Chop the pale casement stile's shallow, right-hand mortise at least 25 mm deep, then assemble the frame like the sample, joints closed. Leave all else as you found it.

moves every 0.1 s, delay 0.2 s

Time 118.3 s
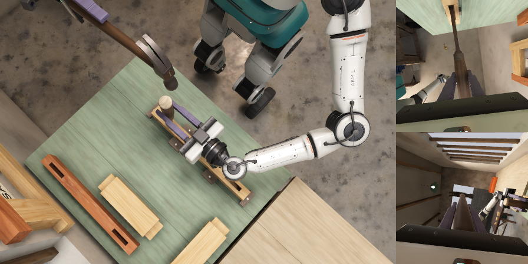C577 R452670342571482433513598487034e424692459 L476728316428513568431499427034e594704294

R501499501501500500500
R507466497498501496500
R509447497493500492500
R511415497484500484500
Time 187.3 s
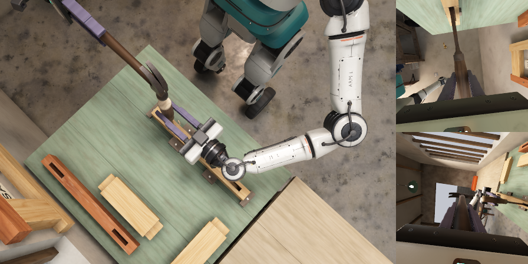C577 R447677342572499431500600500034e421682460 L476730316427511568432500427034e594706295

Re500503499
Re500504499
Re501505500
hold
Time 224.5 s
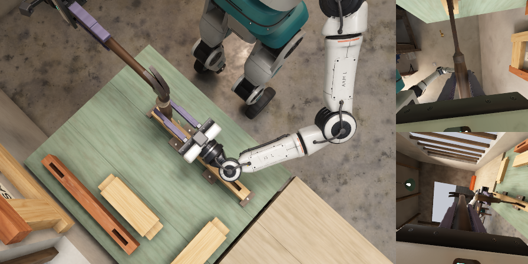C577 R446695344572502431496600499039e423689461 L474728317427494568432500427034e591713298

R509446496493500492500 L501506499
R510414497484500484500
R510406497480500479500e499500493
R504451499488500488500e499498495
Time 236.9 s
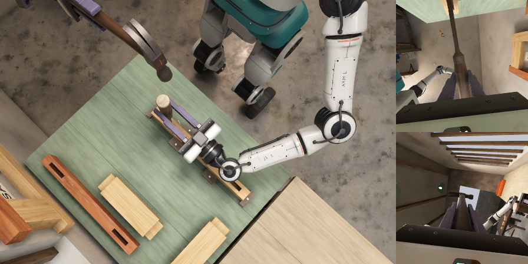C577 R451661343568466435523594475034e423690459 L475728317427494568431500427034e590713299

R490578505515500514500
R501501500500500498500
R507466496497501495500
R509446496493500491500
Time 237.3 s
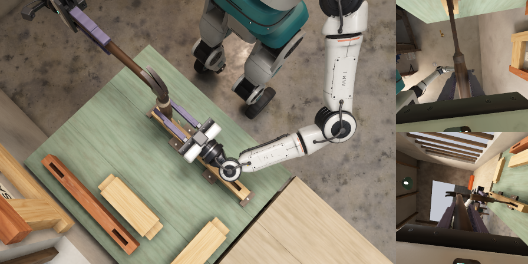C577 R445696345573500431497600498040e423689461 L475728317427494568432499427034e591713299

R510413496483500484500e498494497
R510406497480500480500e498499492 L501506500
R504451499489500489500e500503496
R497518501503499502500e501502502
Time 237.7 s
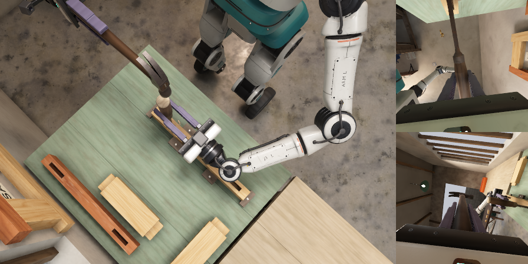C577 R449673343571480432513598484034e423688461 L474728317427494568431500427034e591713298

R487597502519500519500e500496505
R483637506527500528500e500496504
R490579505515500515500e501502502
R500499500501501499500e500500501
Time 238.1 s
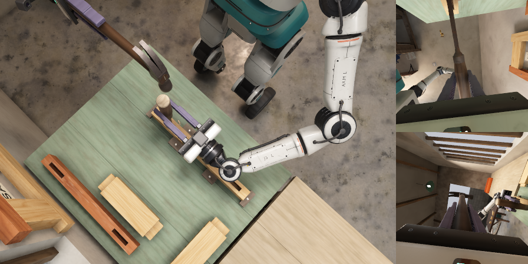C577 R447689343572499431499600497034e422686461 L475728317427494568431500427034e591713298

R502452495502501498500e496483501
R500428494502500498500e494474497
R499441497e496481497
R499478500e499495499
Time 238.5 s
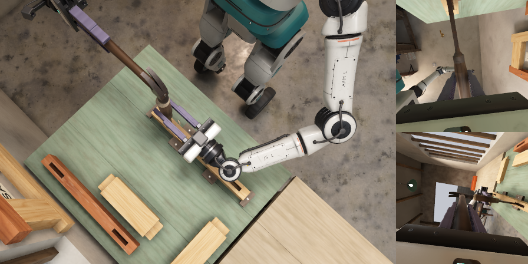C577 R446689344572499431501600499034e422686461 L474728317427494568431500427034e591713298

R499495500499500498500e500502499
Re500503498
hold
hold
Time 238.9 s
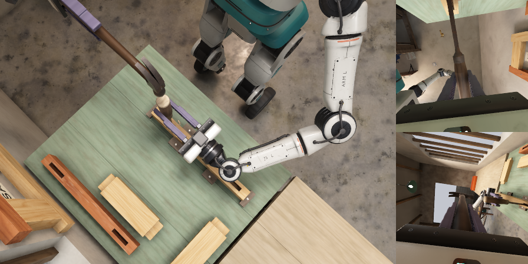C577 R446674343572501431499600501034e421680460 L474728317427494568431500427034e591713298

R510465497482500484500
R518440497471500473500
R510468500
R498525502502500502500
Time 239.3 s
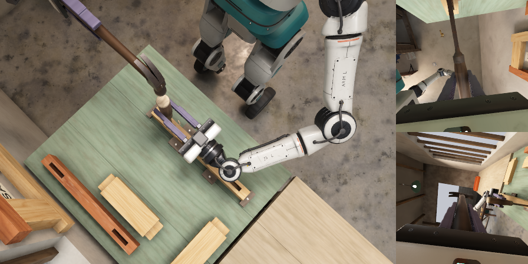C577 R448669342572489431507599491034e421683460 L474728317427494568431500427034e591713298

R488595503520501521500
R483635506528501529500
R490578505515500514500
R501501500500500498500
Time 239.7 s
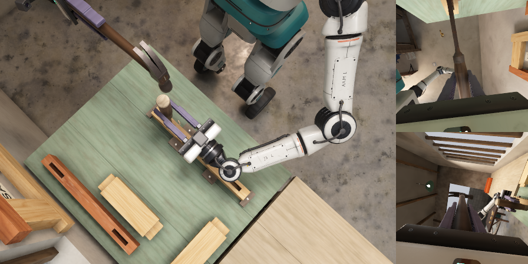C577 R448679343572490431505599491034e422687461 L475728317427494568431500427034e591713299

R507466497497500495500
R509446496493500492500
R510414496483500484500e498494497
R509407497480500479500e498499491
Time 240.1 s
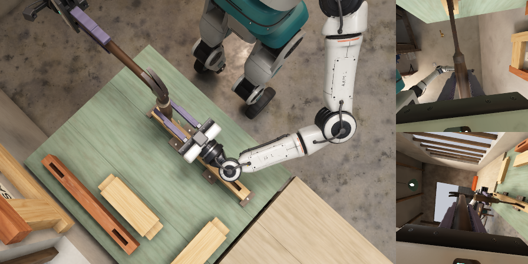C577 R447687343572493431504600494034e423689461 L474728317427494568431500427034e591713298

R504450499489500488500e500503495
R498518501503500503500e501502503
R487597502519500520500e500496506
R482637506527500528500e500496504
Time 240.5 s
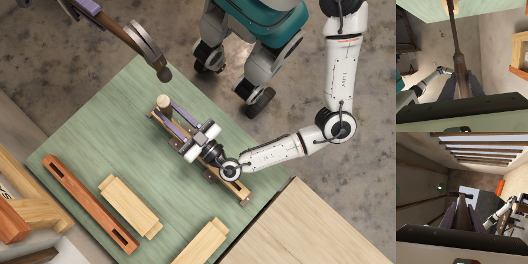C577 R451660342568468435522595476034e422688459 L475728317427494568431500427034e591713299

R490578505515500514500e501502502
R501499500501500499500e500499501
R502452495501501498500e496483501
R500428495502500498500e495475500 L501507499
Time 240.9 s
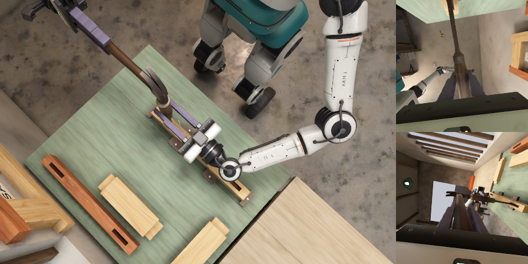C577 R446696344573500431498600498039e423688461 L475728317427494568432499427034e591713298

R500441498500500498500e496482497 L501506500
R500478500e499495499
Re500501499
Re500503498
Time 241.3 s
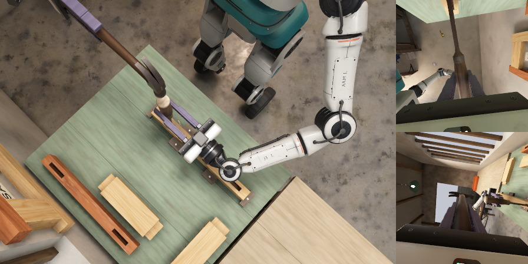C577 R446675343572499431500600499034e421681460 L475728317427494568431499427034e591713298

Re500505498 L501505500
hold
R506479499489500490500
R517448499475500478500 L501506500
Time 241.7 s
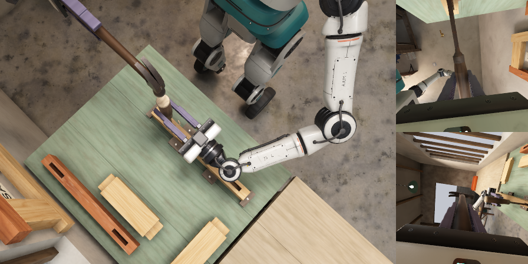C577 R446674343572501431500600501034e421680461 L474728317427494568431500427034e591713298

R516453501476500478500
R504495502492499492500
R492560501511500512500 L500505500
R484628503526500528500
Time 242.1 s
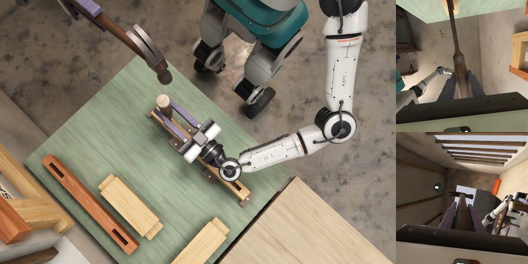C577 R451660343568468434521595476034e423689460 L475728317427494568431500427034e591713299

R485616505523501523500 L500506500
R496527503503500503500
R504483500500500497500 L501506499
R508457496497500495500
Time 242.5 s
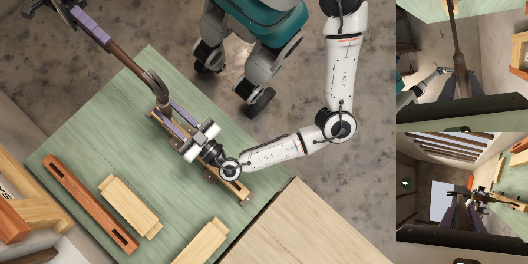C577 R446695344573501431497600497037e423689461 L474728317427494568431500427034e590713298

R510428496489500488500
R511403497480500480500e498497495 L501505500
R507425498483500483500e498498493
R501482500495500495500e500501499
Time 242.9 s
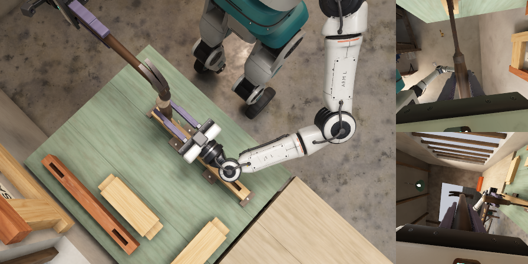C577 R449679343572486432509599489034e423690461 L474728317427494568431500427034e590713299

R492559501512500512500e501498506
R483629504526500527500e500496505
R484616505523500523500e500499501
R496528503503500503500e501504501 L501506499
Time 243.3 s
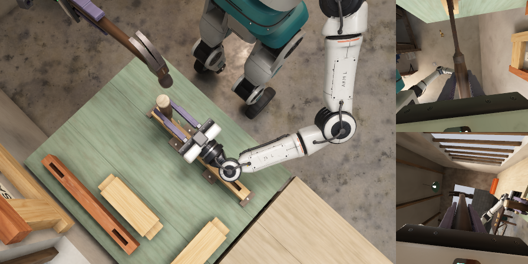C577 R449680343572490431505599491034e422686461 L474728317427494568432500427034e591713299

R503476499502501498500e499492504
R502435495503500499500e495476501
R500429496501500499500e494474497
R500461498e497487497 L501505500
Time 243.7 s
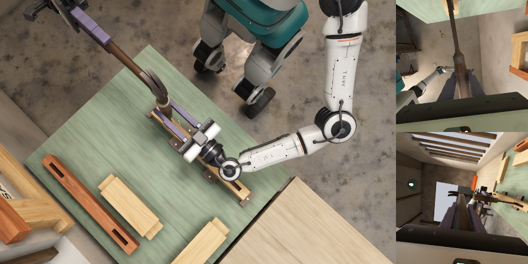C577 R446692344572498431501600497034e423688461 L474728317427494568431500427034e591713298

R499489499e500499500
Re500503498
L501506500
hold
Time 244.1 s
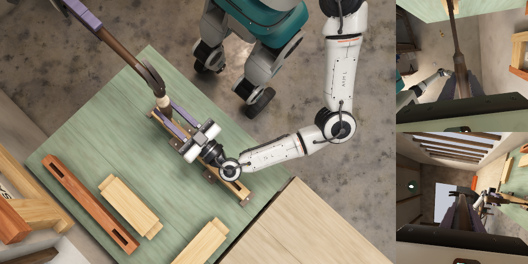C577 R446675343572501431499600501034e421680461 L474728317427494568431500427034e591713298

R507479500489500490500
R517448500475500477500
R515453502476500478500
R504496502492500492500
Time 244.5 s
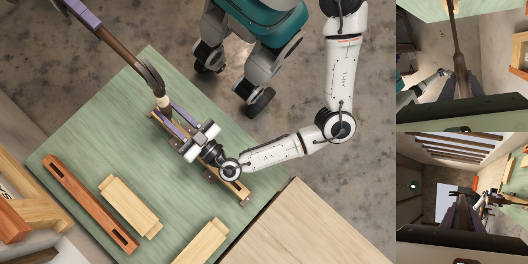C577 R447671343572494431504600496034e421682461 L474728317427494568431500427034e591713298

R493560501511500512500
R483627503526500528500
R483615505523500523500
R495528503503500502500
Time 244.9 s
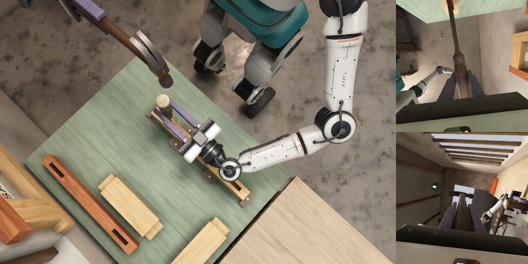C577 R450672344571481432512598485034e423688461 L474728317427494568431500427034e590713299

R505483499500501497500
R508457496497500495500
R511429496489499488500 L501507499
R512404497480500481500e498496495
